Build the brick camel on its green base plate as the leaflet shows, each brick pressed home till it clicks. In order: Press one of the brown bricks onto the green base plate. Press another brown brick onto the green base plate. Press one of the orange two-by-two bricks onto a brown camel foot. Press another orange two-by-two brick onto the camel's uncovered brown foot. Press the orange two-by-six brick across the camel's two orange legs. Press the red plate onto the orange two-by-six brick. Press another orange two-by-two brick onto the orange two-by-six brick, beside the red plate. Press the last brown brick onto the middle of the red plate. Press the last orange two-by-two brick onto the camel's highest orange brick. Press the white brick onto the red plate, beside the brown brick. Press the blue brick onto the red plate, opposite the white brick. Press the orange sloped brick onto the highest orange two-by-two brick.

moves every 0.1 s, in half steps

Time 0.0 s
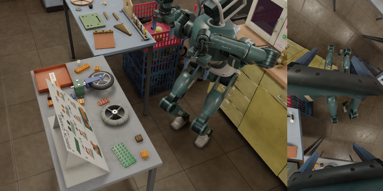C546 R535714581500600500573499431110e514676651 L575728514500600500427500568110e646685495

hold
R500496500 L500496500
R500488500e500488500 L500488500e500488500
R500474500e500474500 L500474500e500472500
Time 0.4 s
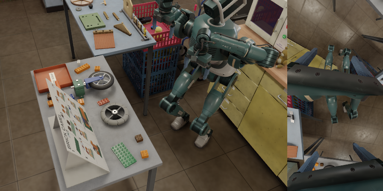C546 R535712581501600500573499431110e514675651 L575726514500600500427500568110e646685496

R500462500e500462500 L500462500e500462500
R500454500e501458498 L500452500e499458502
R500450500e503456499 L500450500e499456502
R500454500e500458500 L499456502e500458500
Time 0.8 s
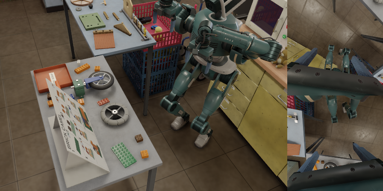C546 R535701581501600500573499431110e514666651 L575716514500600500427500568110e646676496

R500456500e500458500 L500456500e500458500
R500462500e500460500 L500460500e500460500
R500460500e500460500 L500460500e500458500
R500458500e500458500 L500460500e500458500
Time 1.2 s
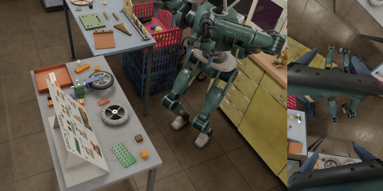C546 R535693581500600500573499431110e514658651 L575707514500600500427500568110e646667496

R500458500e500458500 L500458500e500458500
R500460500e500458500 L500458500e500458500
R500460500e500458500 L500460500e500458500
R500458500e500458500 L500460500e500460500
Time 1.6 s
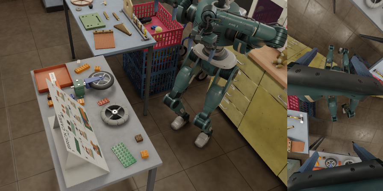C546 R535684581501600500573499431110e514649651 L575698514500600500427500568110e646658496

R500460500e500460500 L500460500e500460500
R500460500e500460500 L500460500e500460500
R500460500e500460500 L500460500e500460500
R500466500e497462501 L500466500e501462498
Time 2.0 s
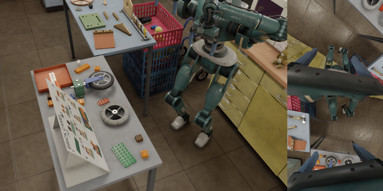C546 R535675581500600500573499431110e514640651 L575689514500600500427500568110e646649496

R500476500e497466501 L500476500e501466496
hold
L500498500
hold
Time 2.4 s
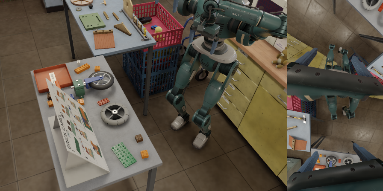C546 R535673581500600500573500431110e514636651 L575688514500600500427500568110e646645495

hold
hold
hold
B504501499
B511503497
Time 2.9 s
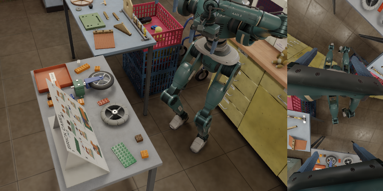C546 R535673581500600500572499431110e514636651 L575687514500600500427500569110e646645495

B521506494
B530509492
B538512490
B545514488
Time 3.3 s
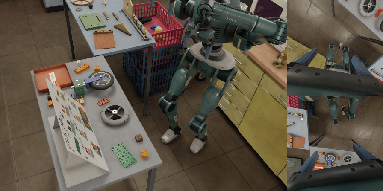C546 R528673570500600500571499429110e509636642 L566687502500600500429500570110e638645484

B551515486
B558517484
B562518483
B564519483
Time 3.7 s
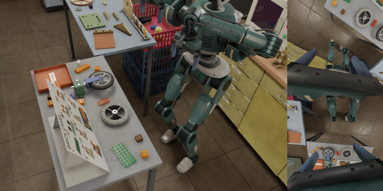C546 R516673554500600500568499426110e499636625 L551687484500600500432500573110e621645461

B566519482
B568520482
B568520482
B566519482
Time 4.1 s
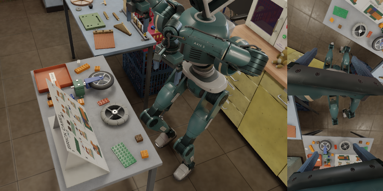C546 R499673533501600500564499423110e486636605 L530688461500600500436500577110e599645435

B564518482
B559517484
B555517485
B549515487
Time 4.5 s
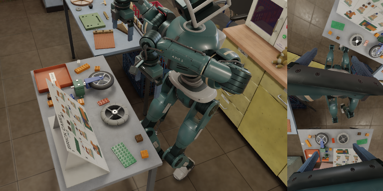C546 R481673513501600500559499420110e474636588 L509688440500600500440500580110e578645412

B542512489
B534510491
B526508493
B517505495
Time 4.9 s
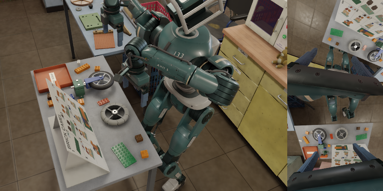C546 R472673504501600500557499418110e466636578 L498688430500600500442500582110e565645399

B509503497
hold
hold
hold
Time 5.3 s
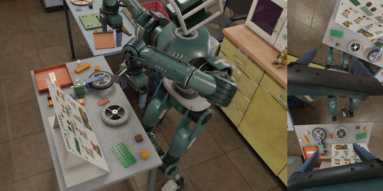C546 R472673503500600500557499418110e465636576 L497687430500600500443500582110e563645397

hold
hold
hold
hold
R500500500500500500460 L507494490
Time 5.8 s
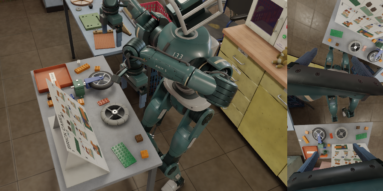C546 R472673503500600500557499418110e465636576 L497687430500600500443500582110e563645397

R500500500502500501460 L516490476
R500500500502500501460 L530484457
R500500500500500500460 L542482440
R500500500500500500464 L550482428
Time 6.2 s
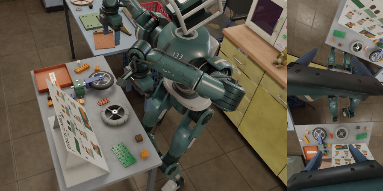C546 R471673503500600500557500418079e465636576 L503684421500600500443500582110e570647394

L554488420e565522480
L557496419e564524482
L556502421e560530483
L550508428e551532484
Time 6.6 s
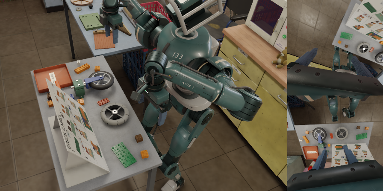C546 R472673503500600500557500418052e465636576 L514683405500600500443500582110e583653390

L543510436e543530488
L531510455e530520492
L521508473
L510504488
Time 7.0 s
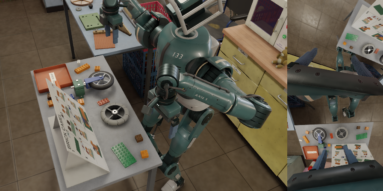C546 R472673503500600500557500418052e465635576 L521685394500600500443500582110e590658388

hold
hold
hold
R499502497500502500500
R496508492502506501500
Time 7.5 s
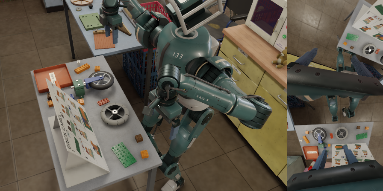C546 R471673503500600500556500417052e465635576 L522685394500600500443500582110e591658388

R490516484503512503500e493502483
R486524477505520506500e486506472
R482532471505526506500e482506465
R480542464506532506500e478508456
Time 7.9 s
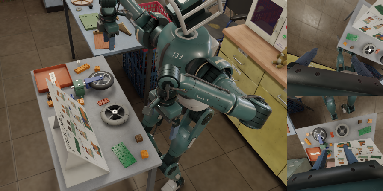C546 R468679498497600504542505409052e462636570 L522685394500600500443500582110e591658388

R478552457506536508500e475512446
R478562451505540510500e472518437
R479572445505544512500e470524430
R484582443505546512500e469534423
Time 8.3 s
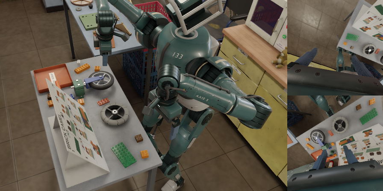C546 R463693487492599511512512401052e456640557 L522685394500600500443500582110e591658388

R489590440502548513500e469542419
R498596439500548515500e471550418
R507604437498548514500e474560416
R519610439495548511500e478570418
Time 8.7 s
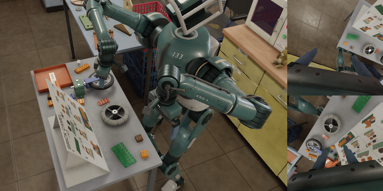C546 R463712476488598515480513403052e450650539 L522685394500600500443500582110e591658388

R530612438493548510500e483576419
R541610442489546509500e490582424
R555612446487544507500e498586426
R564606449487544502500e504586432
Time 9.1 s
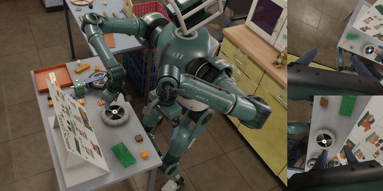C546 R473739462486598514445504417052e448668522 L522685394500600500443500582110e591658388

R571598453485542500500e508590442
R576590459486540498500e514586448
R580580464487538496500e518582455
R579568468487536494500e522574463 Le502500501
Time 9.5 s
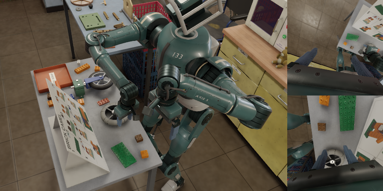C546 R489757453491599508423498436052e451686510 L522685394500600500443500582110e591658388

R577558474488532492500e522566469
R569548480490528493500e522560476
R560536483490524491500e517548484
R550528486492520491500e517538486
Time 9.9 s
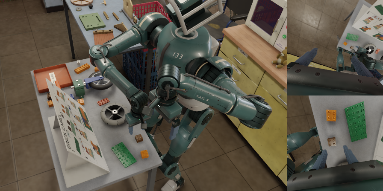C546 R502766449497600502413499450052e456698505 L522685394500600500443500582110e591658388

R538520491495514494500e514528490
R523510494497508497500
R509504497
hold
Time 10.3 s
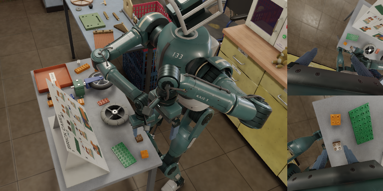C546 R507769448500600500410500457052e458702503 L522685394500600500443500582110e591658388

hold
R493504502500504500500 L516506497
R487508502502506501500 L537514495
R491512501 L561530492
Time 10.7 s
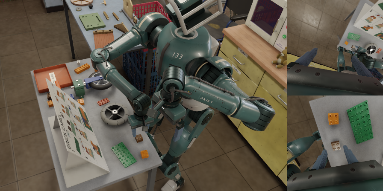C546 R506770448500600500409500459052e457703504 L526687393500600500443500582110e594660387

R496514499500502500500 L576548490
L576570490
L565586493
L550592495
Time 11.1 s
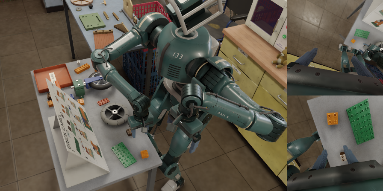C546 R506772448500600500408500460052e457704504 L540701392499600500443500582110e609674388

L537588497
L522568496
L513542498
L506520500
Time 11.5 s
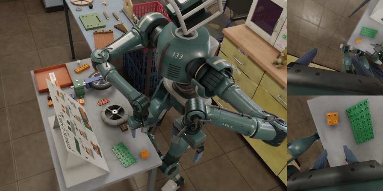C546 R505771448500600500408500460052e457704504 L546716391500600500443500582110e617683390

hold
hold
hold
R489494509
R474486521
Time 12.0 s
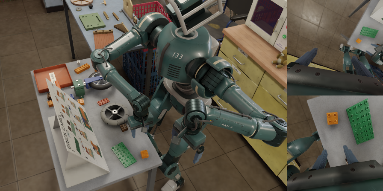C546 R505771448500600500408500460052e457703505 L546716391500600500443500582110e617684390

R452482540
R435484553
R429494560
R434506557
